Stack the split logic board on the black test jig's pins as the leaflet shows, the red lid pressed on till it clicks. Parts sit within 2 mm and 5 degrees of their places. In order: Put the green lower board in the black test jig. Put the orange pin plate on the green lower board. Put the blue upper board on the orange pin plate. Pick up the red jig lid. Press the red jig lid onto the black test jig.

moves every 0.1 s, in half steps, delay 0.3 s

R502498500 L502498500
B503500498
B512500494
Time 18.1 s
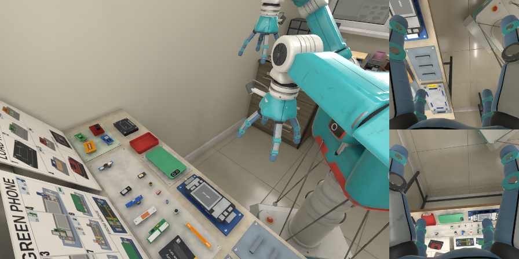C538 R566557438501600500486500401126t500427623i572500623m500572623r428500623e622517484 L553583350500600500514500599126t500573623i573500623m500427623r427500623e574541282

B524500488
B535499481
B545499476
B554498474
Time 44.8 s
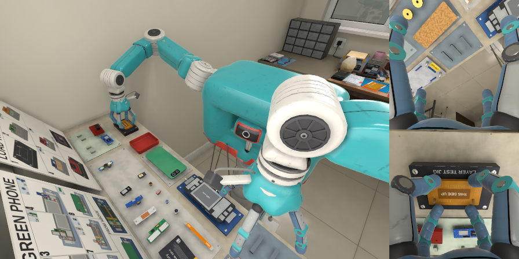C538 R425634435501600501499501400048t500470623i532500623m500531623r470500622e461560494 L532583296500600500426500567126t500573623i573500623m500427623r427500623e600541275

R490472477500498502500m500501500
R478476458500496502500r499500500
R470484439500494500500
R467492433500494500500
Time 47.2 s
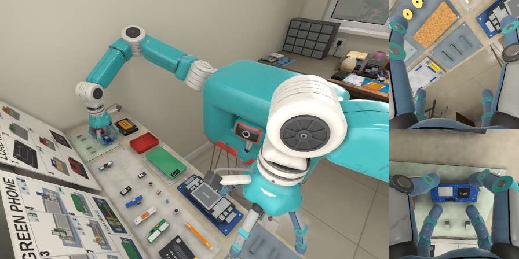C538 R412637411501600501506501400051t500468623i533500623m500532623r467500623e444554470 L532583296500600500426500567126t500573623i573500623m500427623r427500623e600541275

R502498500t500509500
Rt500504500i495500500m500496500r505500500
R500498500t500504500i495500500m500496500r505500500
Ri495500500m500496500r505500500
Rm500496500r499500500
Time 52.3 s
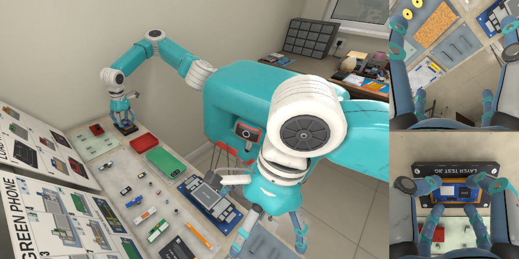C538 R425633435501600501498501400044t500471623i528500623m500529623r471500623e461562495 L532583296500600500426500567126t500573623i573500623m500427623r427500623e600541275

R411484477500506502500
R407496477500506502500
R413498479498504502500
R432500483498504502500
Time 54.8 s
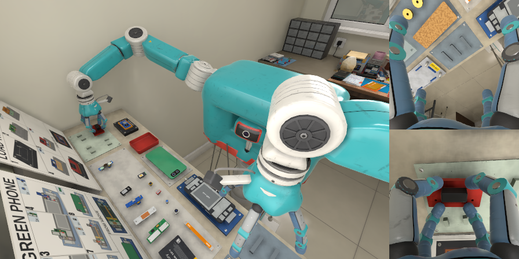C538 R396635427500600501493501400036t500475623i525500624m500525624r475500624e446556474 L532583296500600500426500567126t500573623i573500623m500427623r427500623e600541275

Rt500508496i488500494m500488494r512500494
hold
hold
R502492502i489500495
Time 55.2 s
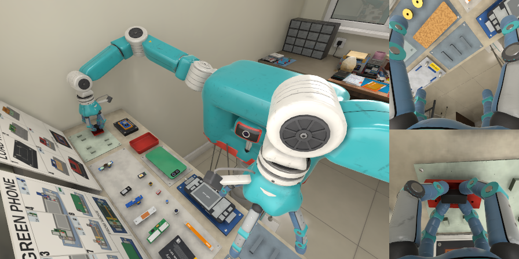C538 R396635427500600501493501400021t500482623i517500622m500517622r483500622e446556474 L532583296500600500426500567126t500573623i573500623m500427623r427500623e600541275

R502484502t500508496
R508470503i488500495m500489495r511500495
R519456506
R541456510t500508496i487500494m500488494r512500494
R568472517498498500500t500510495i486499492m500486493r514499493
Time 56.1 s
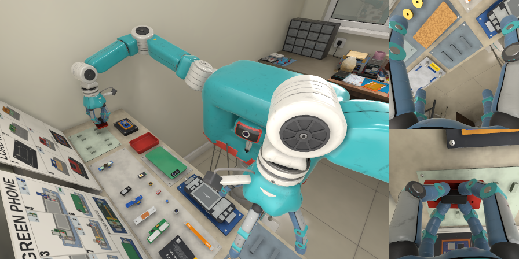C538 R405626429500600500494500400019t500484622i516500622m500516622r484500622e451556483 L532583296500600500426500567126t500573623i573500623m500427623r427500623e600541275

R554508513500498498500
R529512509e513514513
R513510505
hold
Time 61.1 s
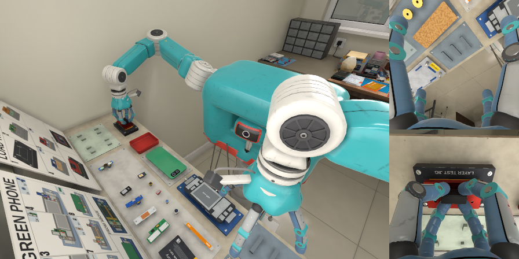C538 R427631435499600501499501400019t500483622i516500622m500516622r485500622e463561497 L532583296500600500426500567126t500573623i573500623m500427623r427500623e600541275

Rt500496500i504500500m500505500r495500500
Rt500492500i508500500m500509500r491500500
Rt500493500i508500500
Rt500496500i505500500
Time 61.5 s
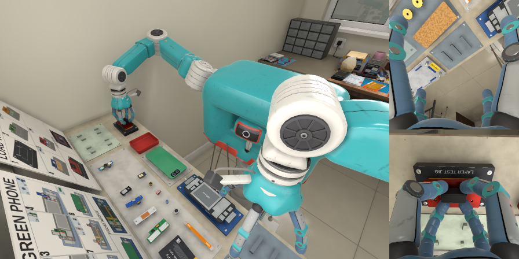C538 R427631435499600501499501400025t500480623i520500623m500518623r482500623e463561497 L532583296500600500426500567126t500573623i573500623m500427623r427500623e600541275

hold
R500496502
R500490502
R500480502
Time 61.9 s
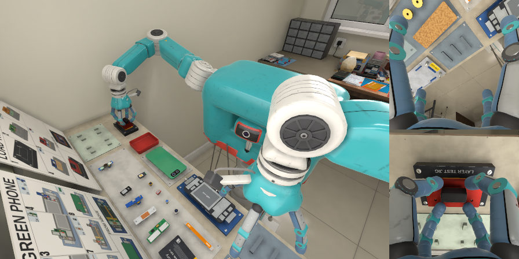C538 R427631435499600501499501400040t500473623i527500623m500526623r474500623e463561497 L532583296500600500426500567126t500573623i573500623m500427623r427500623e600541275

R502464502
R502448502
R502434502
R502426504
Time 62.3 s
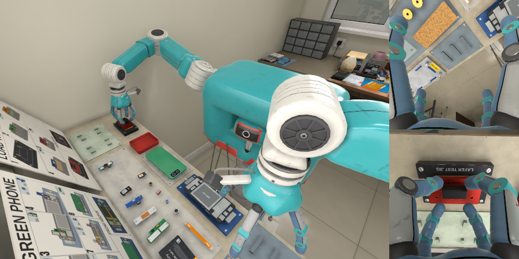C538 R426628436499600501499501400040t500473623i527500623m500527623r473500623e463561497 L532583296500600500426500567126t500573623i573500623m500427623r427500623e600541275

R504432504
R504444504
R504462504
R502478504e498508500
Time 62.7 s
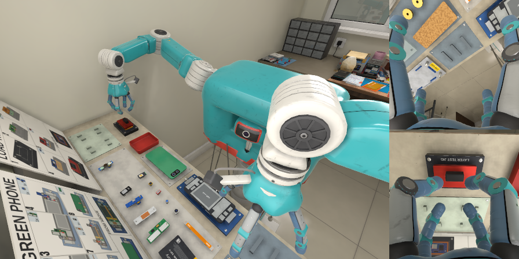C538 R427614436499600501499501400040t500473623i527500623m500527623r473500623e465561498 L532583296500600500426500567126t500573623i573500623m500427623r427500623e600541275

R502488502
hold
hold
hold
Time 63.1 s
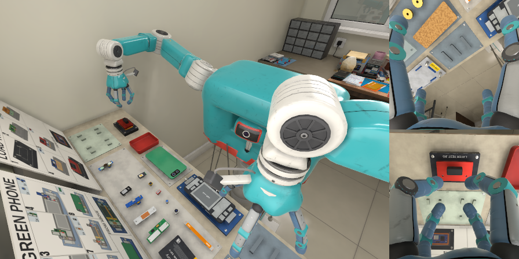C538 R427607436499600501499501400040t500473623i527500623m500527623r473500623e465562498 L532583296500600500426500567126t500573623i573500623m500427623r427500623e600541275

hold
hold
hold
hold
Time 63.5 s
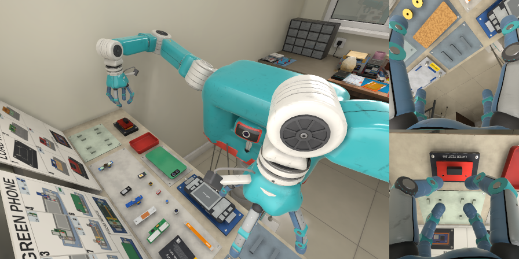C538 R428607436499600501499501400040t500473623i527500623m500527623r473500623e465562498 L532583296500600500426500567126t500573623i573500623m500427623r427500623e600541275

hold
hold
hold
hold
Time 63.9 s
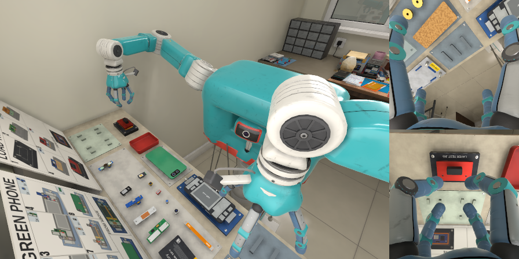C538 R428607436499600501499501400040t500473623i527500623m500527623r473500623e465562498 L532583296500600500426500567126t500573623i573500623m500427623r427500623e600541275

done
